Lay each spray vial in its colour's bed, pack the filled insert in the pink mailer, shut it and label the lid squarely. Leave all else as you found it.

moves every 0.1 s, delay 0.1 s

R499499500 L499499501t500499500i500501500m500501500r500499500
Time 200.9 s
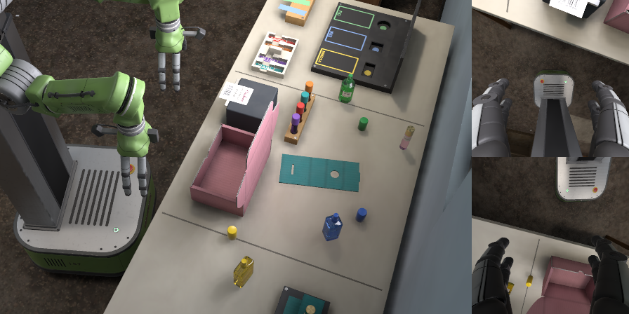C557 R442786431500600500508500600126t518426647i518574647m482574647r482426647e375750459 L456792514500600500492500400126t518574647i518426647m482426647r482574647e391745553

R500499496498500500500t500506500i500494500m500494500r500506500 L501500502500501499500t500494500i500506500m500506500r500494500
R501499488494500500500t500512500i500489500m500489500r500511500 L505500504501501498500t500488500i500512500m500512500r500488500
R503498476489501500500t500511500i500489500m500489500r500511500e503496499 L511500507503502496500t500489500i500512500m500512500r500488500e501501499
R506497463484501500500t500509499i500489499m500489499r500511499e507497498 L517500510504504493500t500491500i500511500m500511500r500489500
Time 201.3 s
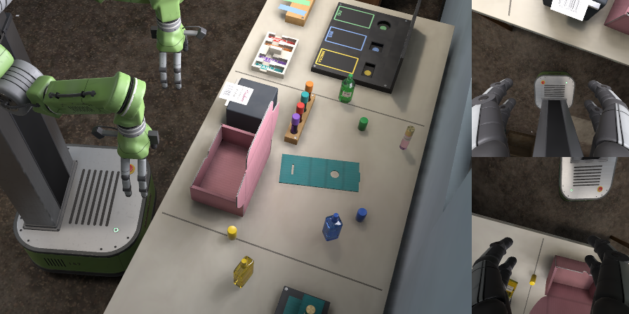C557 R442786428500600495508505600115t518435647i518565647m482565647r482435647e375750459 L457792515502600501491501400114t518565647i518435647m482435647r482565647e391745553

R510494452479501499500t500506500i500489500m500489500r500511500e509501496 L523500513505505491500t500494500i500511500m500511500r500489500
R513491443475500499500t500505500i500489500m500489500r500511500e513508494 L528501516506506490500t500495500i500511500m500511500r500489500e502503499
R516484439472499498500t500505500i500488500m500488500r500512500 L534499519507507487500t500495500i500511500m500511500r500489500
R519479439471497498500t500507500i500489500m500489500r500511500 L537498521508508486500t500493500i500511500m500511500r500489500
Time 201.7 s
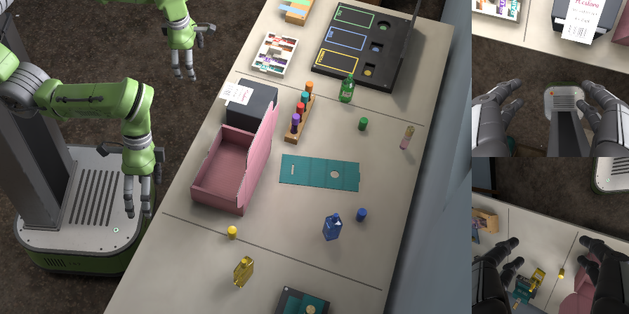C557 R447783406500594465509535593094t518443647i518553647m482553647r482447647e380750457 L468793521515599508484510402093t518557647i518448647m482448647r482552647e392746552

R522473442470494498500t500508500i500489500m500489500r500511500 L539496523509509485500t500492500i500511500m500511500r500489500
R524468445470492499500t500508500i500488500m500488500r500512500 L540494524510509485500t500492500i500511500m500511500r500489500
R526462450469489500500t500509500i500488500m500488500r500512500 L540491524511509484500t500491500i500512500m500512500r500488500
R528458456469486502500t500509500i500488500m500488500r500512500 L539489524512508484500t500491500i500512500m500512500r500488500
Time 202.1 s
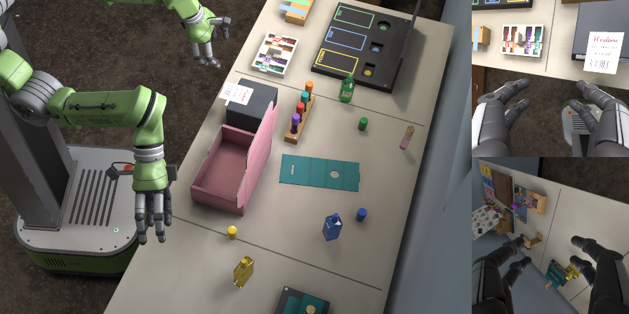C557 R457771381506572431502569572071t518452647i518539647m482539647r482461647e386753454 L486791531536592517476527407071t518548647i518460647m482460647r482540647e394748552

R531453462469484505500t500509500i500488500m500488500r500512500 L538486524513508484500t500491500i500512500m500512500r500488500
R533449468468482508500t500510500i500488500m500488500r500512500 L537484524513508485500t500490500i500513500m500513500r500487500
R534448476467481512500t500512500i500487500m500487500r500513500 L536481524514508485500t500488500i500506500m500506500r500494500
R535447483466480516500t500512500i500494500m500494500r500506500 L535479524515508485500t500488500i500506500m500506500r500494500
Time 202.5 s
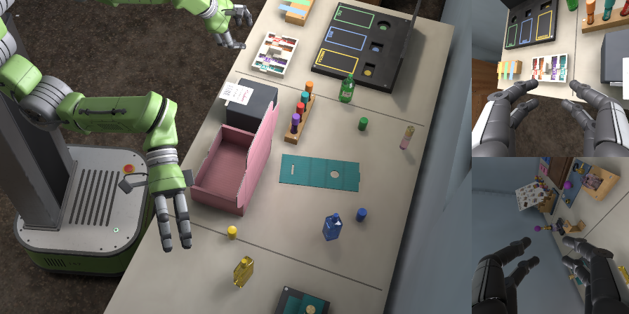C557 R470751365520538410481592535045t518464647i518525647m482525647r482475647e392755452 L503785540556578527473548417045t518536647i518475647m482475647r482525647e396750552

R535447492465481519500t500512500i500495500m500495500r500506500 L533476523516508485500t500488500
R534449499465483521500t500512500 L532473522516507484500t500494498i500512497m500512497r500488497
R532453506465485522500t500506498i500488496m500488496r500512496 L530471521517507484500t500498500i500501500m500501500r500499500
R531457511465486523500t500502500i500499500m500499500r500501500 L528468521518507485500t500498500i500499500m500499500r500501500
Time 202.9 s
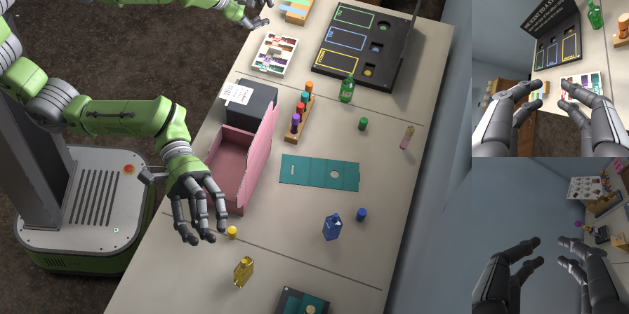C557 R486729362538502407453586483024t518479647i518519647m482519647r482482647e396754450 L517774550574557536478571433025t518523646i518482646m482482646r482518646e399751552

R530461517465488524500t500503499i500496499m500496499r500503499 L526466520519507485500
R528463521464490524500t500502501i500504502m500504502r500495502 L525464518521508485500
R527467524464491524500i500503501m500503501r500497501 L523461515522508485500
R525471527464493523500 L520460513523508485500
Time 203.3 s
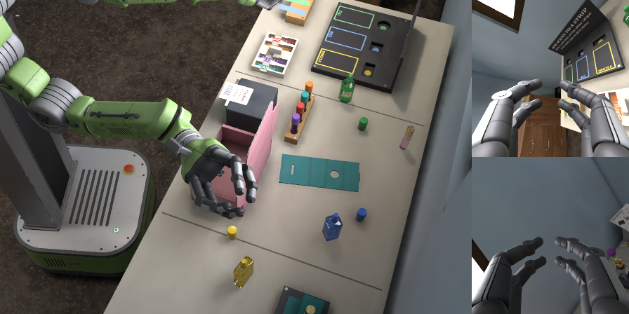C557 R499713369555475421435546440018t518482646i518516646m482516646r482484646e397754449 L529759558587530539488590458027t518522647i518479647m482479647r482521647e401752553

R524476531463494523500 L517460509524509485500
R522479533462495522500 L514462506525509486500
R521483535461496521500 L511463501526509487500
R519486537461497520500 L508467497527510489500
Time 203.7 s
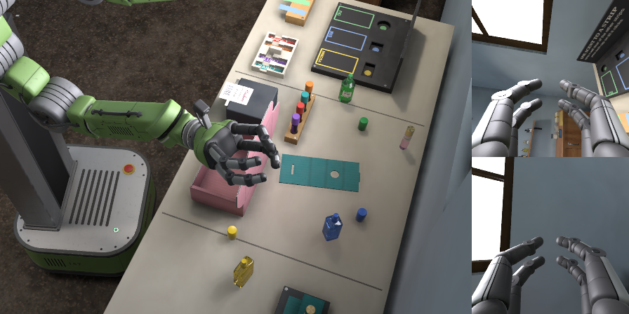C557 R510703382571460443434488426020t518482647i518518647m482518647r482483647e398752449 L537742561594499533505600491027t518522647i518479647m482479647r482521647e402754554

R518490539461497519500 L506473494527510491500
R516494540460497518500 L504476491527511492500
R514498541460497516500 L501483488527511494500
R513501542459497515500 L500489486527511496500
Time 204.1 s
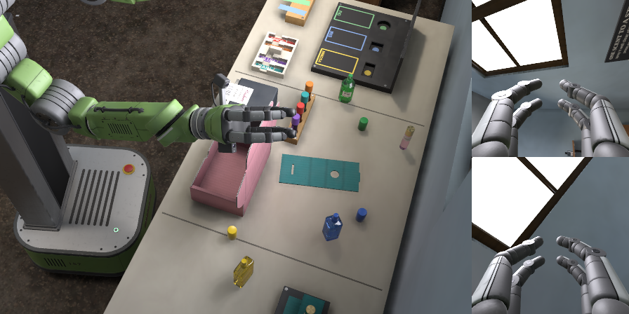C557 R518700398585456469447435446020t518482647i518518647m482518647r482482647e399754448 L540731557596477513518594528027t518522647i518479647m482479647r482521647e403756556

R511505543458497514500 L498496485527511498500
R509509544458496513500 L496502485528512499500
R505513544458495511500 L494510485527512501500
R503516544458494510500 L493516486527512503500
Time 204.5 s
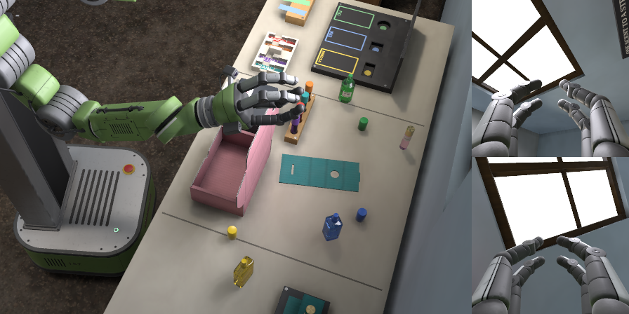C557 R523703417593464497464407492020t518482647i518518647m482518647r482482647e400758448 L539731550596475488527576559027t518522647i518479647m482479647r482521647e402757558

R500520544458492510500e500498501 L490523488527513505500
R497525543458491510500 L487528491527513507500
R493530542458489509500 L483532494526512508500
R490534540459488509500 L480537497525512509500
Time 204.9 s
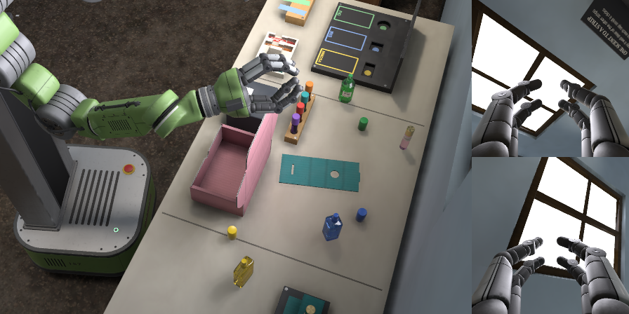C557 R523714435596484523475414544020t518482647i518518647m482518647r482482647e400758448 L535741544593492465534551579027t518522647i518479647m482479647r482521647e400757560

R485538537460486510500 L477537500524513510500
R480542534460484511500 L474538502523513510500
R473545530461483513500 L471536504521513510500
R467547525463482515500 L468534505519514510500
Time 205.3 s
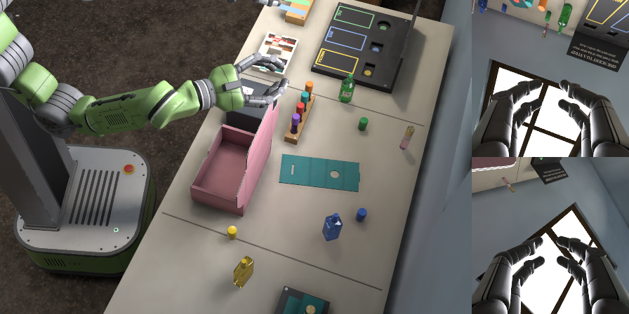C557 R517731451589517542472447580020t518482647i518518647m482518647r482482647e399759449 L525758544585518450544528585027t518522647i518479647m482479647r482521647e397757561

R461549518465482517500 L466531507518514509500
R455549510467483520500 L465530507518514508500
R450545501469486522500 L463528508517514507500
R447540492471489523500 L462525509516514507500
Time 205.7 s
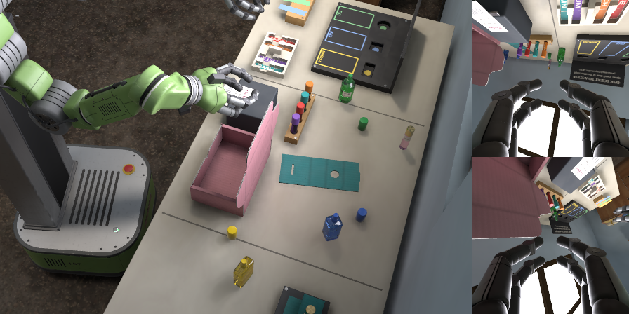C557 R500753457569558543461480590020t518482647i518518647m482518647r482482647e396758452 L510772547571542443557512581027t518522647i518479647m482479647r482521647e393756561

R445534484472492524500 L463522509514514507500
R444527477473496524500 L467518509512513506500
R449518473476499522500 L472514508510511504500
R456511473479501518500 L477511506508509503500
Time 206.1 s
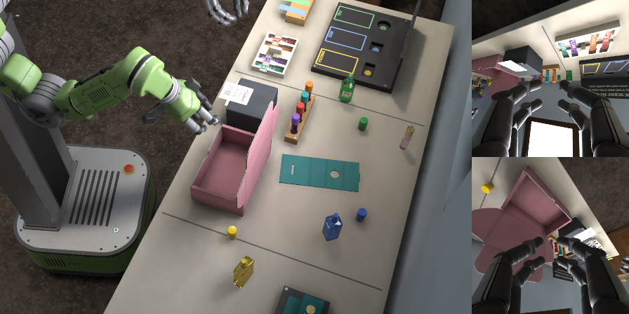C557 R477767449542589519456502590020t518482647i518518647m482518647r482482647e391756455 L495782551556559441571503570027t518522647i518479647m482479647r482521647e389756561

R467506478484501514500 L482509504506507503500
R477504485489501510500 L487505503504505502500
R486503491494501506500 L493502502502503501500
R494501496497500503500 L497501500
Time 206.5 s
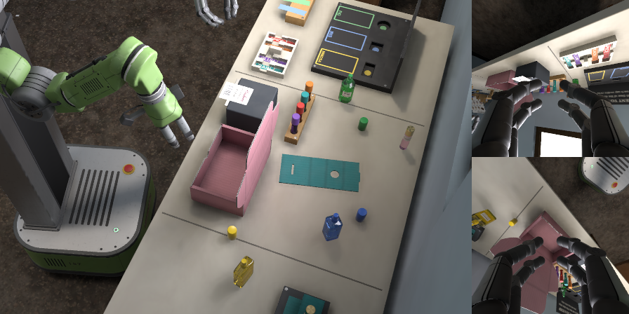C557 R464769440526597499456512589020t518482647i518518647m482518647r482482647e387752457 L488786553549565442577500564027t518522647i518479647m482479647r482521647e387756560

R498500499 L499500500
hold
hold
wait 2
R498499500 L498498500
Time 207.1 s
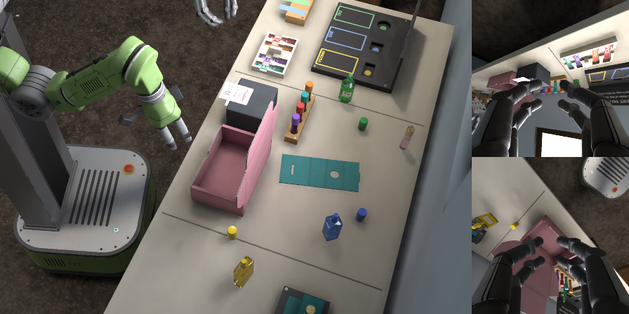C557 R463770440524597498456513589020t518482647i518518647m482518647r482482647e386752457 L488786553548565441577500564027t518522647i518479647m482479647r482521647e388756560

hold
R498499500
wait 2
B501501499
B507505492
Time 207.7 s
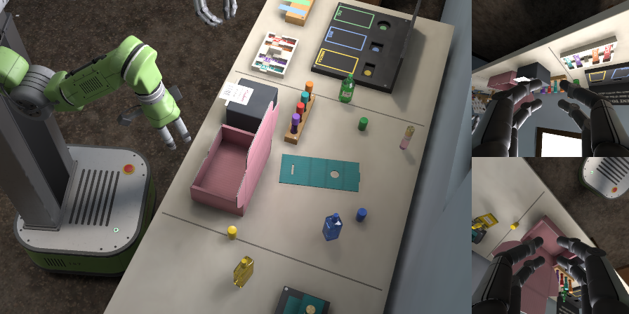C557 R463770440524597498456513589020t518482647i518518647m482518647r482482647e386752457 L488785553548565441577500564027t518522647i518479647m482479647r482521647e387756560

L499500500 B518513479
B531522465
B542529455
R507501504 B549533448
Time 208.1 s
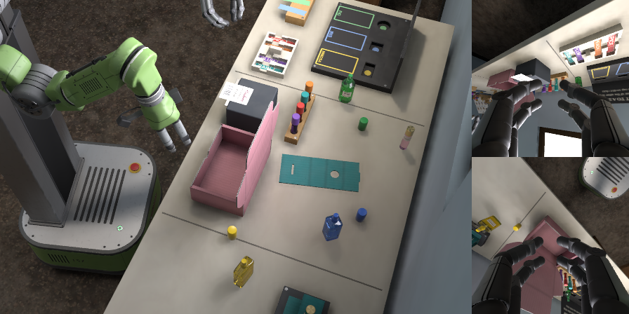C557 R464769437525597497461513591020t518482647i518518647m482518647r482482647e390752460 L495784549545565439580499559027t518522647i518479647m482479647r482521647e397756563

B551534445
B549532446
B543528452
B534523461
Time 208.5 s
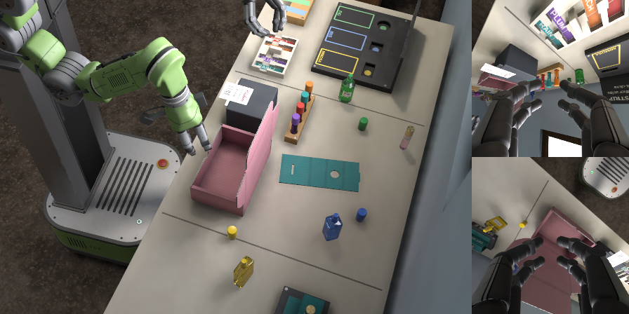C557 R477770435523597493475513596020t518482647i518518647m482518647r482482647e404752467 L525786540535565433589501546027t518522647i518479647m482479647r482521647e427756568

B523516473
hold
hold
hold
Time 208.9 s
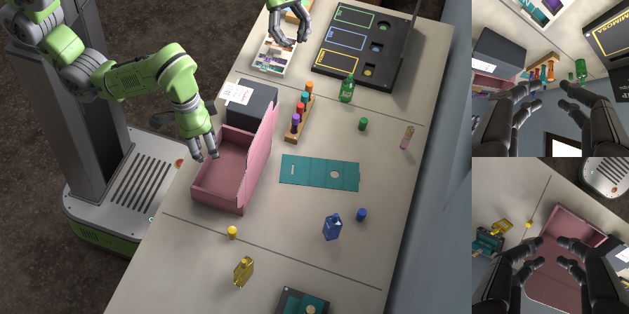C557 R481770431522597491483513598020t518482647i518518647m482518647r482482647e410752470 L537786532529565430592501539027t518522647i518479647m482479647r482521647e442756568

hold
hold
hold
hold
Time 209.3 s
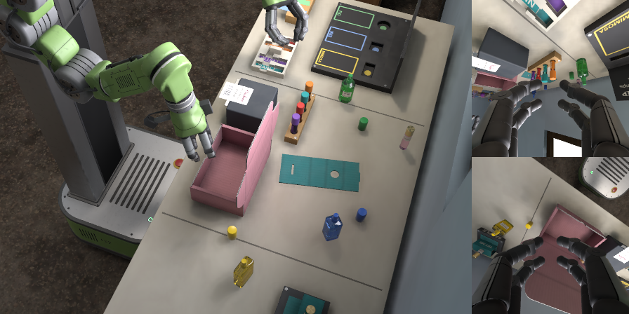C557 R478769431523597491483513598020t518482647i518518647m482518647r482482647e410752469 L535785532530565430592500539027t518522647i518479647m482479647r482521647e441756568

hold
hold
hold
hold
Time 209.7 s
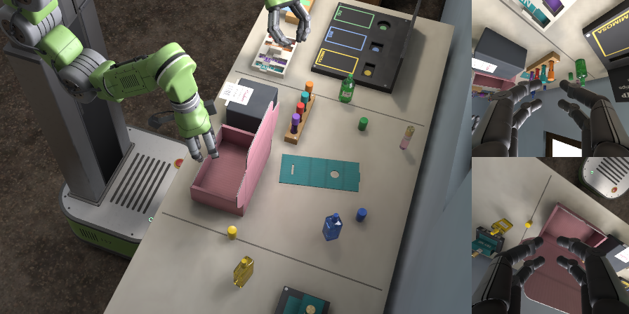C557 R480770431522597491483513598020t518482647i518518647m482518647r482482647e411752469 L536786532529565430592500539027t518522647i518479647m482479647r482521647e442756568

L502507494
L506516486
L510526477
L512530473
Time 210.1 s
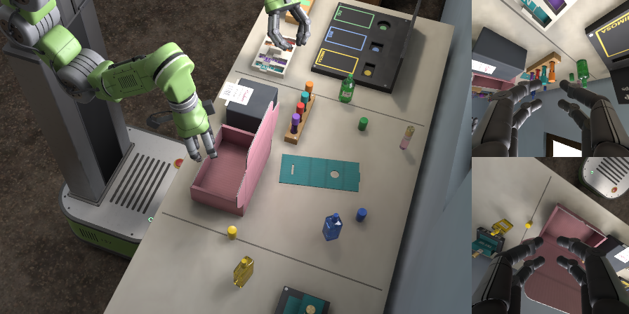C557 R479770431523597491483513598020t518482647i518518647m482518647r482482647e411752469 L537789529529565430592500539027t518522647i518479647m482479647r482521647e442756568

L509527476
L506519483
L502510491
hold
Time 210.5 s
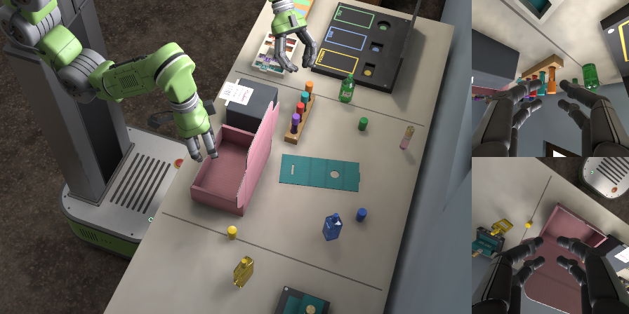C557 R480770431523597491483513598020t518482647i518518647m482518647r482482647e411752469 L541800520529565430592500539027t518522647i518479647m482479647r482521647e446758567

hold
hold
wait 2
L500499501
hold
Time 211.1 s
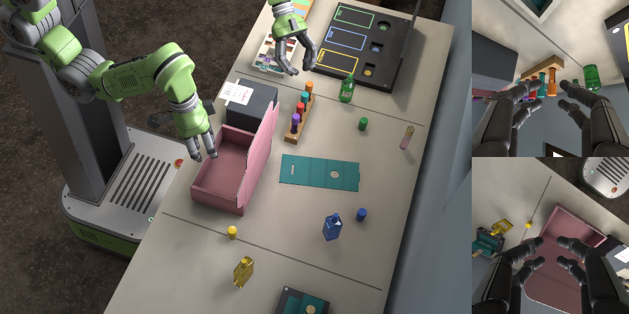C557 R480770431523597491483513598020t518482647i518518647m482518647r482482647e411752469 L541801519529565430592500539027t518522647i518479647m482479647r482521647e446759567

hold
hold
L503504496
L506508491501500500500
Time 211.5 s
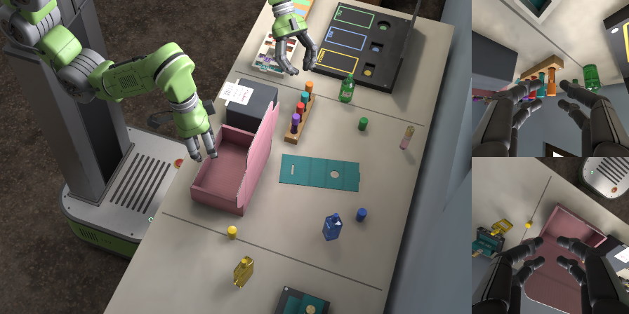C557 R480770431523597491483513598020t518482647i518518647m482518647r482482647e411752469 L542801519529565430592500539027t518522647i518479647m482479647r482521647e446759567

L507512486
L508514484
L506513486
L504509489
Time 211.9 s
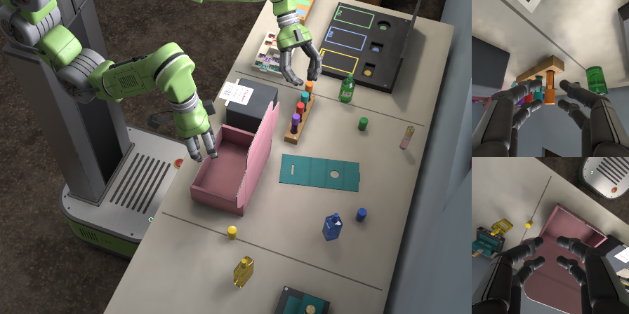C557 R480770431523597491483513598020t518482647i518518647m482518647r482482647e411752469 L545806513529566431592500539027t518522647i518479647m482479647r482521647e450759566

L501505495
hold
hold
Lt500497500i500503500m500503500r500497500
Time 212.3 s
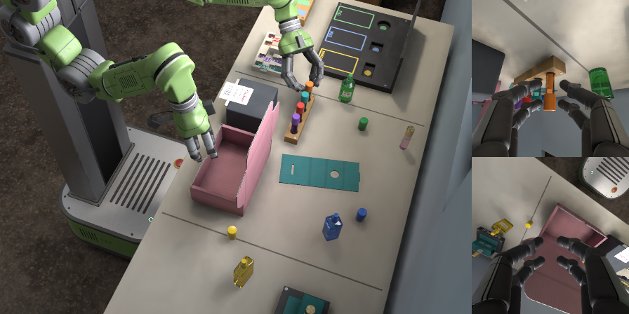C557 R480770431523597491483513598020t518482647i518518647m482518647r482482647e410752469 L546808511529566431592500539027t518522647i518479647m482479647r482521647e452759565

Lt500495500i500505500m500505500r500495500
Lt500495500
Lt500495500i500505500m500505500r500495500
Lt500495500i500505500m500501500r500499500
Lt500495500i500505500
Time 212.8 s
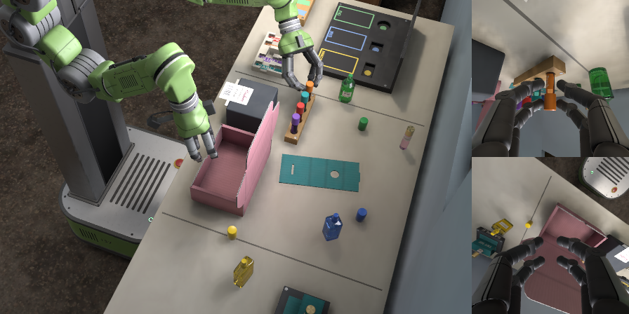C557 R480770431523597491483513598020t518482647i518518647m482518647r482482647e411752469 L546808511529566431592500539017t518516647i518484647m482482647r482517647e452759565

Lt500495500i500505500
Lt500495500i500505500
Lt500495500i500505500
Lt500495500i500505500
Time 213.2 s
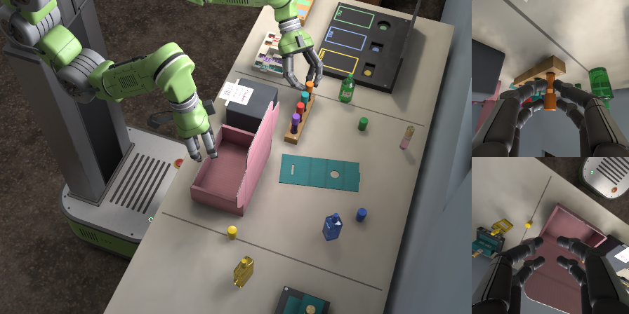C557 R480770431523597491483513598020t518482647i518518647m482518647r482482647e410752469 L546808511529566431592500539005t518510647i518489647m482482647r482518647e452759565

Lt500496500i500505500
Lt500497499i500504498m500506498r500494498
L499498500t500493496i500511494m500514495r500486495
L500490500t500498498i500504497m500506498r500494498
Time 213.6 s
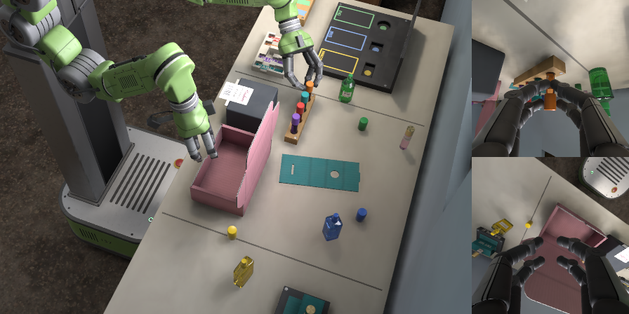C557 R480770431523597491483513598020t518482647i518518647m482518647r482482647e411752469 L546808511529566431592500539000t518506647i518493647m482483647r482517647e452759565

L499481501
L494473507t500499499
L487471515501499501500
L485475526507496507500
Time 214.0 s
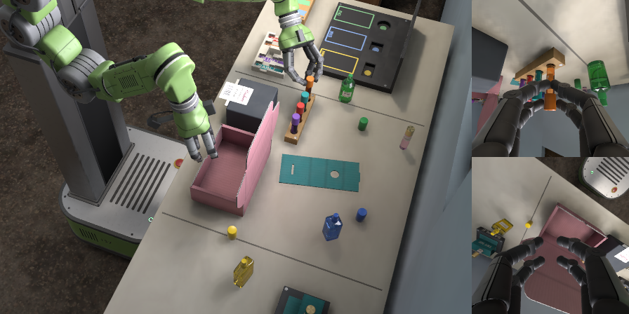C557 R480770431523597491483513598020t518482647i518518647m482518647r482482647e410752469 L545802512529566431592500539000t518506646i518493646m482483647r482517647e450759566

L486483533513491514500i500503499
L491492534518487519500
L495499531520486522500
L498502528521486522500
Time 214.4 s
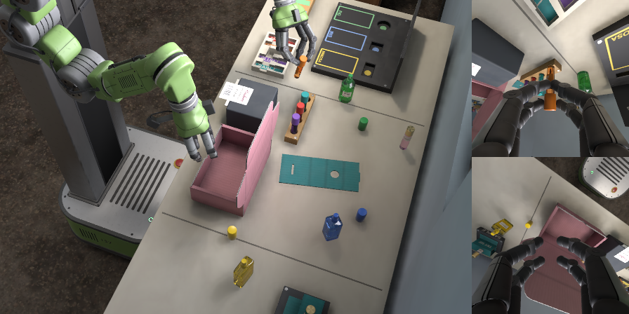C557 R479769431523597491483513598020t518482647i518518647m482518647r482482647e411752469 L540795524525580445586507550000t518507646i518493646m482483647r482517647e449755566

L499503527522486522500
L498503527522486522500
L498503527521485522500
L498503527521485522500
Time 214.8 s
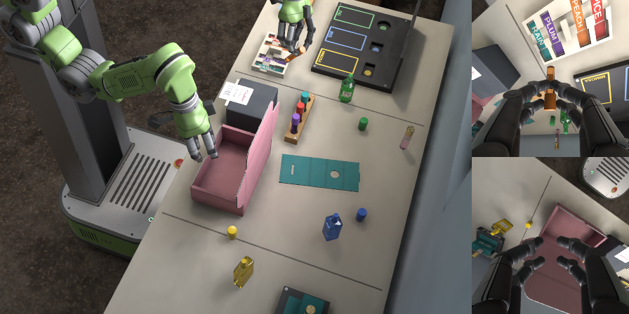C557 R480770431523597491483513598020t518482647i518518647m482518647r482482647e411752469 L539796537505597475571514569000t518507646i518493646m482483647r482517647e460747564

L498504528521486522500
L499504528521486522500
L498507527521486521500
L496512525519487519500
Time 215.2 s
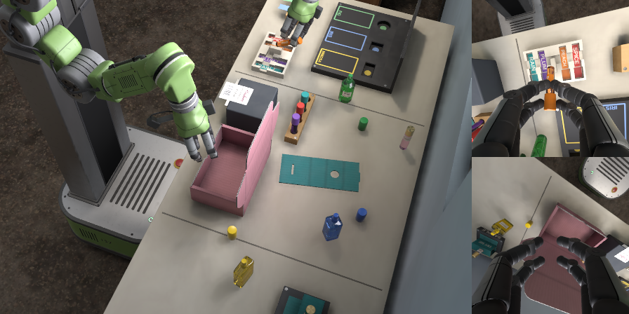C557 R480769431523597491483513598020t518482647i518518647m482518647r482482647e410752469 L538798549476597502550510586000t518507646i518493646m482483647r482517647e477737561

L493519522516490516500
L492520514509494509500
L493518507
L495511502
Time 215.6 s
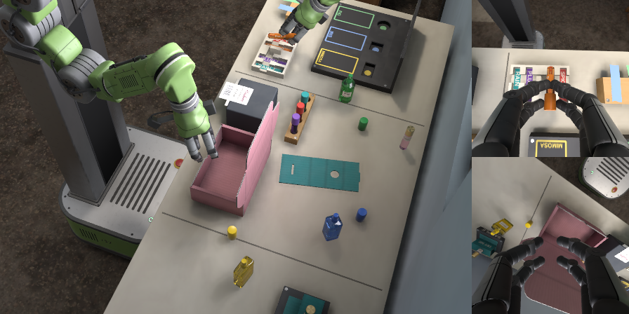C557 R480770431523597491483513598020t518482647i518518647m482518647r482482647e410752469 L535805558453587518535500594000t518507646i518493646m482483647r482517647e490732559

hold
hold
hold
hold
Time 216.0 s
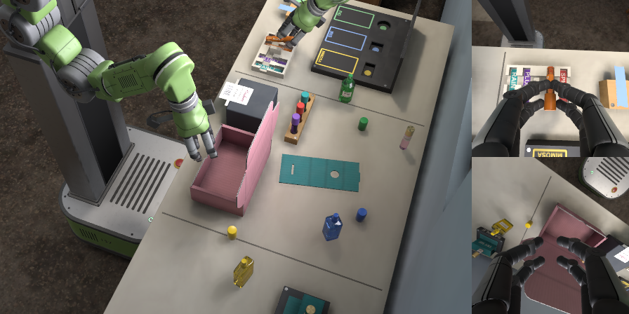C557 R479769431523597491483513598020t518482647i518518647m482518647r482482647e410752469 L534808558453587518535500594000t518507646i518493646m482483647r482517647e490734559

hold
hold
hold
L499504500
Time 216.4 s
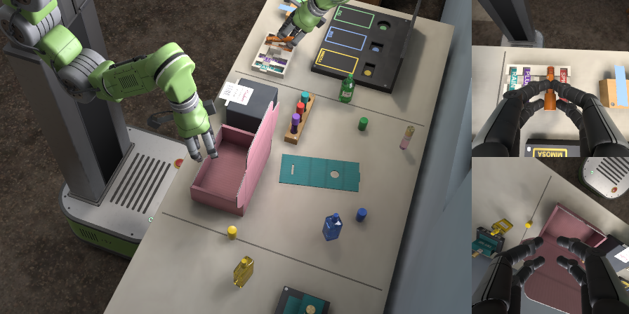C557 R480770431523597491483513598020t518482647i518518647m482518647r482482647e410752469 L535808558454587518535500594000t518507646i518493646m482483647r482517647e490734559

L499509500501501500500
L499511500
L498511500
L497508501
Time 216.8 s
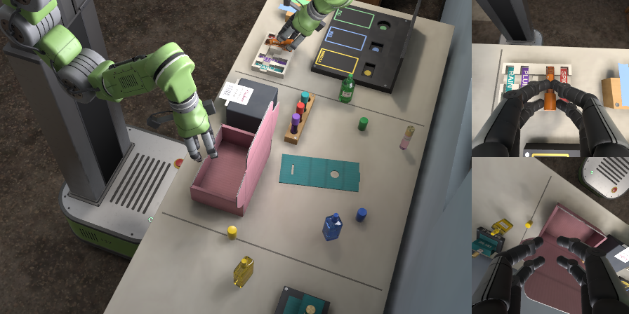C557 R480770431523597491483513598020t518482647i518518647m482518647r482482647e410752469 L534812558453586519536499593000t518507646i518493646m482483647r482517647e490735559

L495504501
L496501501
hold
hold
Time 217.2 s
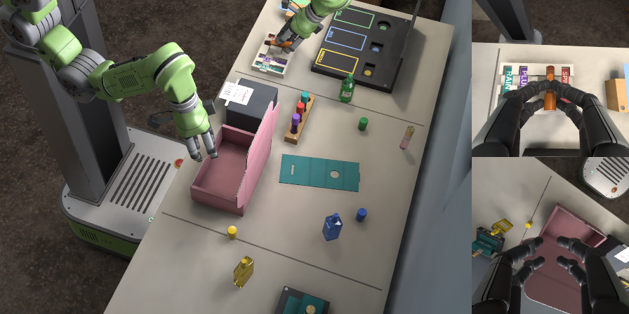C557 R480769431523597491483513598020t518482647i518518647m482518647r482482647e410752469 L533814559454587519536499593000t518507646i518493646m482483647r482517647e489737559

L499500500
hold
Lt500502500i500499500m500503499r500497499
Lt500509501i500491501m500499500r500502500
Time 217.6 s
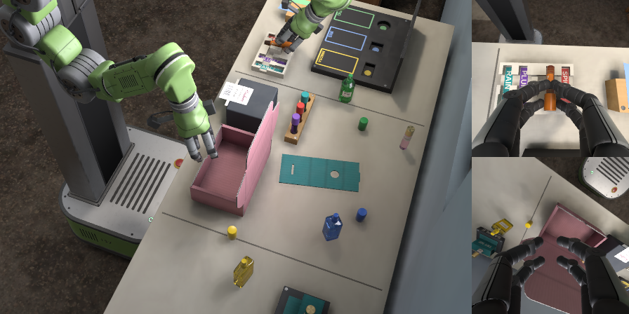C557 R480770431523597491483513598020t518482647i518518647m482518647r482482647e410752469 L534814559454587519536499593000t518507646i518493646m482483647r482517647e489737559

Lt500514501i500486501m500496500r500504500
Li500487501m500495500r500505500
Lt500507500
Li500496500m500498500r500502500
